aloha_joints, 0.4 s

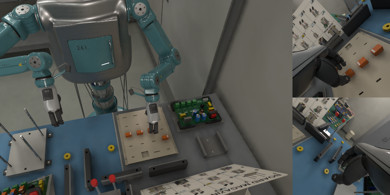R joints 82 47 -77 130 49 -91 78, 445 -158 198, 0 0 -100, 100 0 0, 34, tips 15 23 124, 21 71 125, 4 71 125. L joints 23 32 -31 116 15 -82 38, 472 206 41, 0 0 -100, -100 1 0, 27, tips 15 -26 124, 24 -68 125, 6 -68 125. Torso joints 362. Base. Camera 1000 47 892, -63 16 -76, 23 97 1
[0.399, 0.553, -0.536, 2.021, 0.268, -1.438, 0.668, 0.29, 0.015, -0.026, 0.124, 0.024, -0.068, 0.125, 0.006, -0.068, 0.125, 1.431, 0.821, -1.349, 2.272, 0.851, -1.595, 1.370, 0.35, 0.015, 0.023, 0.124, 0.021, 0.071, 0.125, 0.004, 0.071, 0.125, 0.362, 0.000, 0.000, 0.000]

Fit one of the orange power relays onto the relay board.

[0.373, 0.539, -0.549, 1.979, 0.232, -1.388, 0.678, 0.29, 0.015, -0.026, 0.124, 0.024, -0.069, 0.125, 0.006, -0.068, 0.125, 1.431, 0.821, -1.349, 2.272, 0.850, -1.594, 1.370, 0.35, 0.016, 0.022, 0.125, 0.021, 0.071, 0.125, 0.004, 0.071, 0.126, 0.362, 0.000, 0.000, 0.000]
